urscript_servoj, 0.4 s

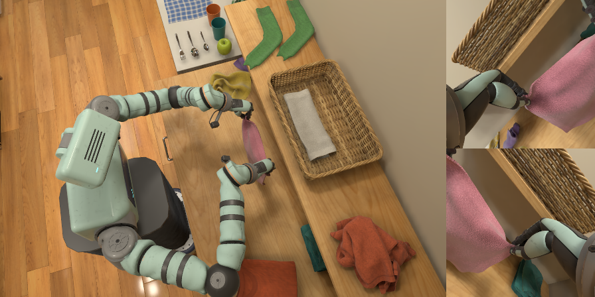R joints 97 60 -76 113 76 -82 100, 558 -101 1080, 23 3 -97, 96 13 23, 0, tips 14 30 105, 19 43 106, 4 39 105. L joints 61 26 -18 112 71 -131 83, 557 109 1097, 24 -3 -97, -96 13 -24, 0, tips 13 -32 106, 17 -43 106, 3 -39 106. Torso joints 248. Base. Camera 353 -402 2130, 8 37 -93, 96 -28 -4
servoj([1.7004, 1.0460, -1.3315, 1.9743, 1.3216, -1.4282, 1.7509]) # right
rq_move(255) # right
set_thumb([0.014, 0.030, 0.105]) # right
set_index([0.019, 0.043, 0.106]) # right
set_middle([0.004, 0.039, 0.105]) # right
servoj([1.0691, 0.4527, -0.3091, 1.9518, 1.2428, -2.2912, 1.4489]) # left
rq_move(255) # left
set_thumb([0.013, -0.032, 0.106]) # left
set_index([0.017, -0.043, 0.106]) # left
set_middle([0.003, -0.039, 0.106]) # left
set_torso([0.248])
set_base([0.000, 0.000, 0.0000])

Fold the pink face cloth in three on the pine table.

servoj([1.6437, 1.0138, -1.3446, 1.9223, 1.2623, -1.3812, 1.7222]) # right
set_thumb([0.015, 0.058, 0.092]) # right
set_index([0.015, 0.024, 0.097]) # right
set_middle([0.004, 0.033, 0.101]) # right
servoj([1.0211, 0.4522, -0.3365, 1.9005, 1.1466, -2.1508, 1.3503]) # left
set_thumb([0.016, -0.061, 0.092]) # left
set_index([0.016, -0.025, 0.097]) # left
set_middle([0.004, -0.030, 0.100]) # left
set_base([0.000, 0.000, -0.0001])
